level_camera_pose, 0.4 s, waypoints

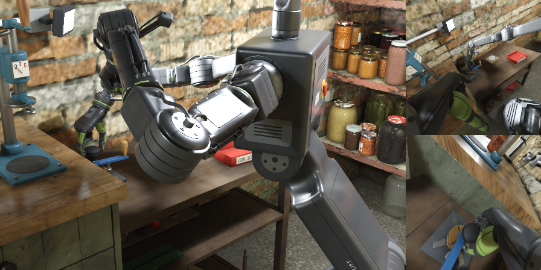R -345 639 1470, 0 100 1, -69 1 -73, 29, tips 17 17 124, 14 77 125, 7 44 65, -10 41 57, -21 40 52. L -138 341 1061, 28 95 17, 49 1 -87, 72, tips 15 12 123, 15 -106 124, 6 -44 74, -10 -40 66, -21 -39 60. Base. Camera 750, 0 37 93, 100 -1 0
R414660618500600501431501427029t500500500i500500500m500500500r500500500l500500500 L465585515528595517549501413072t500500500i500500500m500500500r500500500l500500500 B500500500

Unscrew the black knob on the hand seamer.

R414660618500600500440500420014t498520496i503478495m500501498r499502499 L466585515527595517549502413072m500500501
